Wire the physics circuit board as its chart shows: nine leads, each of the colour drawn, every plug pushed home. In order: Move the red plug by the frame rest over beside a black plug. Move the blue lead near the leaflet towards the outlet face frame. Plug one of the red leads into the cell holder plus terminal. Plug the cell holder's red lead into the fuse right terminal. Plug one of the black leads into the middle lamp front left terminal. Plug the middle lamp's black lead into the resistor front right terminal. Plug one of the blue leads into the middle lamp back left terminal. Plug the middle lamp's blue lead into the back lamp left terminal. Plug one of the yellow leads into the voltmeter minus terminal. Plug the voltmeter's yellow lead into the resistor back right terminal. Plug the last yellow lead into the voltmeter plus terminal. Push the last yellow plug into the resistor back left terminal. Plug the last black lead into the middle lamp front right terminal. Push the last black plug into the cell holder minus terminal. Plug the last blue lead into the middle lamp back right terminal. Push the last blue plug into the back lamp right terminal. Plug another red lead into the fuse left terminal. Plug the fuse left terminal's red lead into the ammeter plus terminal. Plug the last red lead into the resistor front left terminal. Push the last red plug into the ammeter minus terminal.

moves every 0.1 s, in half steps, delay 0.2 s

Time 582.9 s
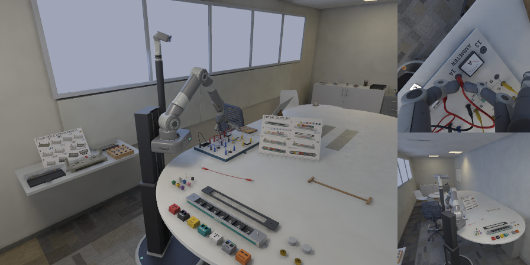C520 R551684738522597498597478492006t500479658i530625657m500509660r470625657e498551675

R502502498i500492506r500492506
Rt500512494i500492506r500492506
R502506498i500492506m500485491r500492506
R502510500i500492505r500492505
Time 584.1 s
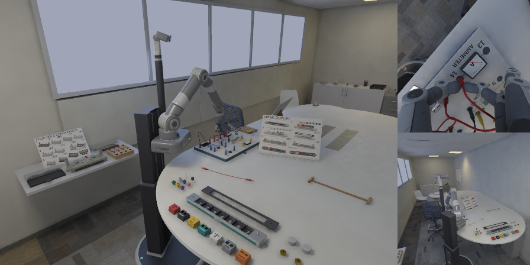C520 R551686738522598499597478492005t500482657i530602674m500510659r470600674e498552676

hold
R504510496t500510496i500507496m500486493r500501499
R504504498t500505498i500509494m500494496r500513493
R506502501t500498500i500516489m500507500r500521487
R505498507t500496501m500511501r500522486
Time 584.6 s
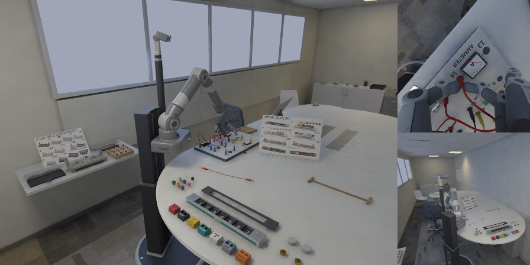C520 R551686738522598499597478492005t500482657i530603674m500510659r470596676e498552676

R504490518t500495501m500512501r500516489
R503480528i500505496m500507501r500511491
R501470530i500505496
R500460528t500499500i500505496
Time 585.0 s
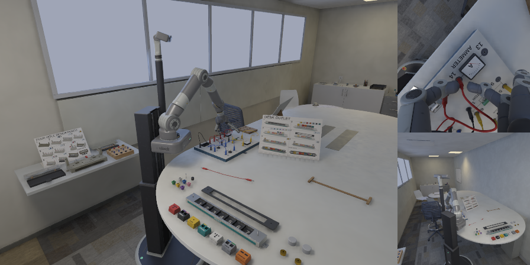C520 R552685740522597498597478492017t500479658i530616665m500519660r470619662e498553677

R500448518t500501500i500505496r500504497
R501440508t500501500i500505495
R502440502i500504496r500502498
R500438500i500504496
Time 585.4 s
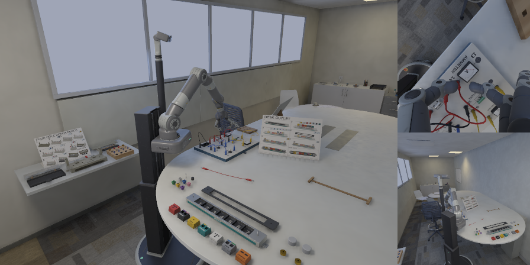C520 R552678745522597498597478492021t500476658i530620661m500521660r470622659e496551677

R497418494
R494400481
R487410447502496504500
R480438414501490508500
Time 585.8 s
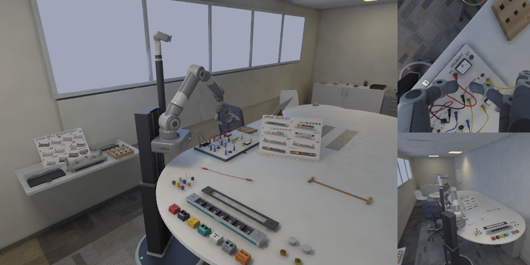C520 R552660746522597498597477492020t500477658i530621661m500521660r470625657e492545672

R477466396503486512500i500505496
R476486391503484514500
R474498391505482516500
R473500393507480517500i500501499
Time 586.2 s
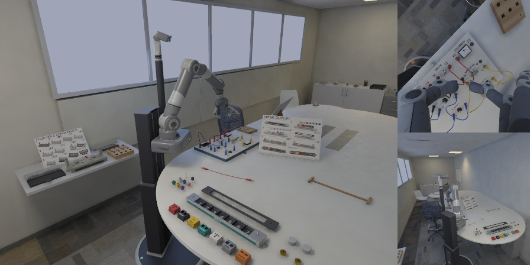C520 R548645729518598502598482499020t500477658i530622660m500521660r470625657e482535657

R475502393507478517500
R475502393507478517500
R475502397509476517500
R477502400511476517500
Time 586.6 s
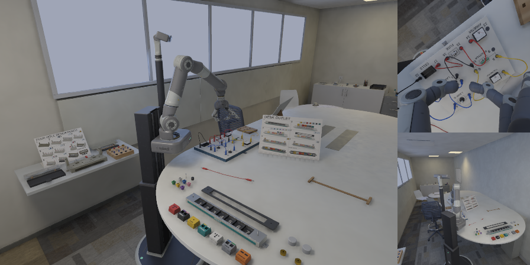C520 R542645706506599509599492514020t500477658i530625656m500521660r470625657e472528643

R477502400510476519500
R477502400513476517500
R477502400515474517500
R477502400515474517500
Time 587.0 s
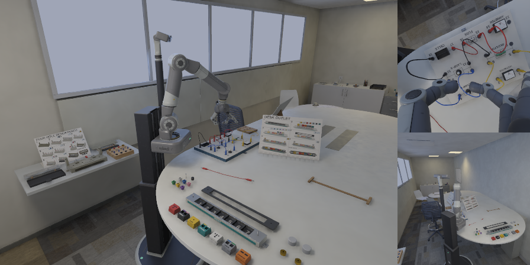C520 R536645683492598516595502532020t500477658i530625657m500521660r470625657e465526636

R479504400515476515500
R479504402515476515500
R477504402517476516500
R477504400517476516500
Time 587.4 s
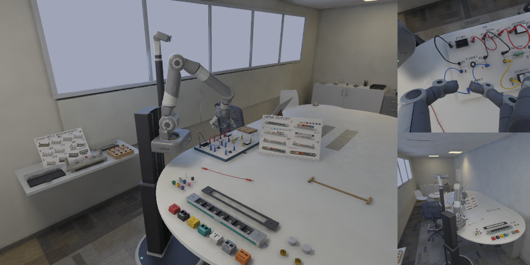C520 R531645662478594525586507550020t500477658i530625657m500521660r470625657e464526632

R477504398519476514500
R477504400519478514500
R475504397519478514500
R475506397519478512500
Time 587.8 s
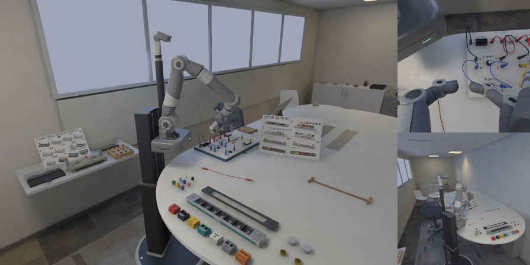C520 R525645640464587533575506566020t500477658i530625657m500521660r470625657e470527626

R475516397519480512500
R477532402519482510500
R481558416517484510500
R486582434517484510500
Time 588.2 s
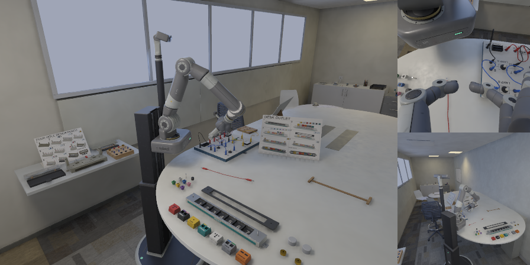C520 R519646618452578539563500578020t500477658i530625657m500521660r470625657e479531617

R491602463515486507500
R497610488514488505500
R498604498510490503500
R500588500506494501500
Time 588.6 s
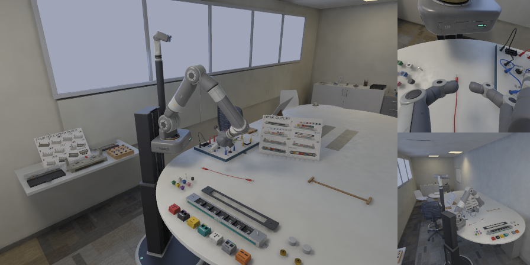C520 R516663604442569544554491584020t500477658i530625657m500521660r470625657e495543602

R500560502
R498534502
R498514500
R500504500
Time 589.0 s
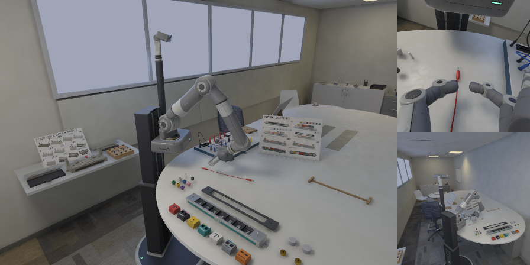C520 R516682604438564545550487586020t500477658i530625657m500521660r470625657e507556594

hold
R500500500500500500500
hold
hold
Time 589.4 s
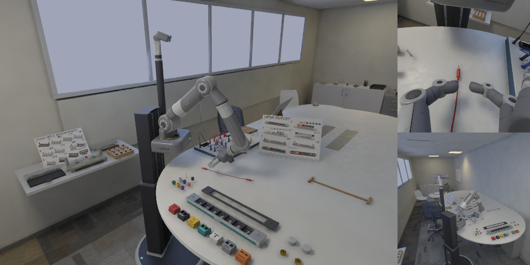C520 R516684604439565545550487586020t500477658i530625657m500521660r470625657e508556594

R488506505
R475514510
R467520513500498500500
R463524515500496500500
R465528515
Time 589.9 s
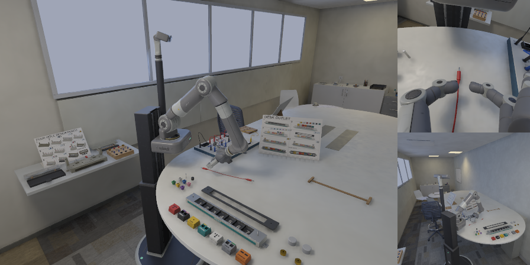C520 R512686605439565545550487586020t500477658i530625657m500521660r470625657e508556594

R469530513500498500500
R479530508
R492528503
R498520500
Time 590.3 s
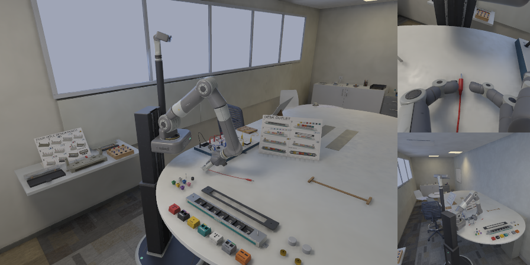C520 R505693608437564544548487587020t500477658i530625657m500521660r470625657e509558593

R500512498t500504500m500496500
Rt500505500m500495500
Rm500495500
Rt500504500m500495500
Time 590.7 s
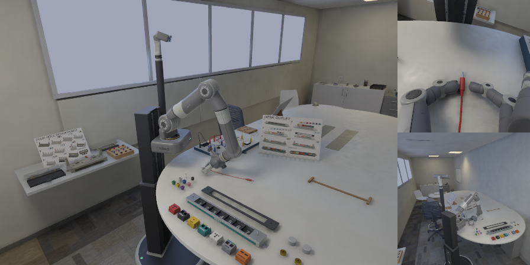C520 R504696608437565544548487587018t500479658i530625657m500520660r470625657e511561592

Rt500503500m500495500
Rt500503500m500495500
Rt500504500m500495500
Rt500504500m500495500
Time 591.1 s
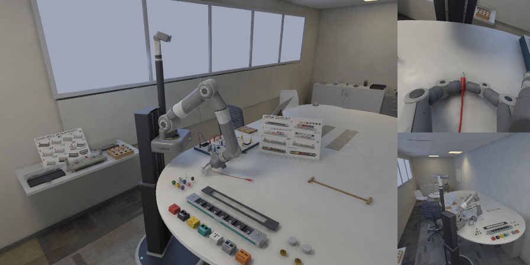C520 R504696608438565544548487587007t500483658i530625657m500514660r470625657e511561592

Rt500501498i500499501m500496498
Rt500507495i500495504m500487492r500495505
Rt500512491i500493506m500479485r500493506
Ri500493506m500479485r500493506
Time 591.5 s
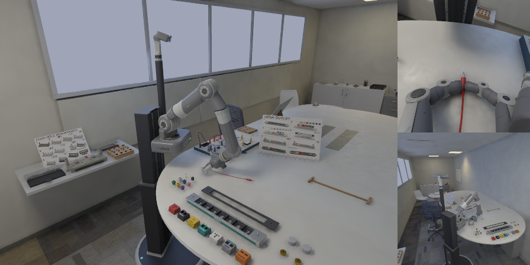C520 R504696608438565544548487587004t500484659i530625657m500512661r470625657e511561592

Rt500513491i500492506m500478484r500493506
R498498500t500514491i500492506m500477484r500492506
R498494500t500516490i500492506m500475483
R498486500i500492505r500492506
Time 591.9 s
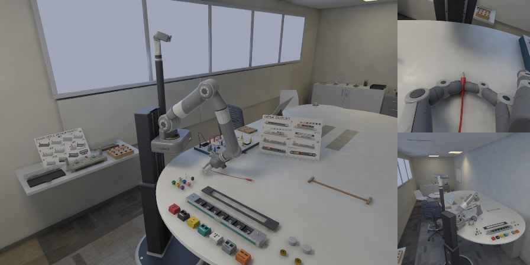C520 R504696608438565544548487587004t500484658i530616664m500512661r470622660e511561591

R500482500i500492505r500492506
R500486500t500514491i500492505m500477485r500492505
Rt500511493i500492505m500482489r500492505
Rt500507496i500492505m500487493r500492505
